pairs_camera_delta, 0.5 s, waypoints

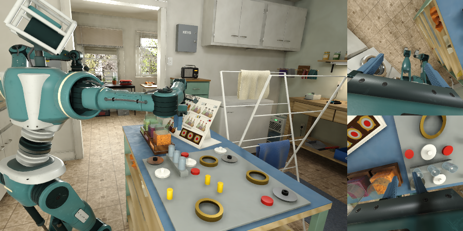R 20 56 999, -4 97 26, 36 25 -90, 38. L -580 -151 1216, -3 97 25, 88 15 -46, 110. Base. Camera 469, 3 -97 -25

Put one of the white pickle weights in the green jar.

R: position x=+60 y=+116 z=-67 rotation rx=-0.3 ry=+0.1 rz=-0.1 | L: rotation rx=+0.0 ry=+0.0 rz=+0.0 | base forward=+0 left=+0 turn_left=+0.0
